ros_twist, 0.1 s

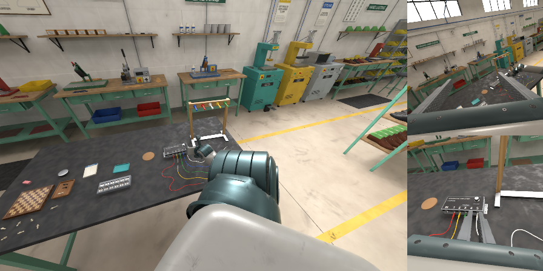R 449 -690 109, 67 -45 -58, -69 -68 -26, 15. L 577 102 553, 23 -97 -7, -96 -21 -17, 128. Camera 86 -81 804, 29 -72 -63, -93 -38 0

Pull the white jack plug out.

right_twist: {linear: {x: 0.052, y: -0.032, z: -0.039}, angular: {x: -0.37, y: 0.35, z: -0.11}}
right_gripper: {position: 0.015}
left_twist: {linear: {x: 0.000, y: 0.001, z: 0.000}, angular: {x: 0.00, y: 0.00, z: 0.00}}
left_gripper: {position: 0.128}
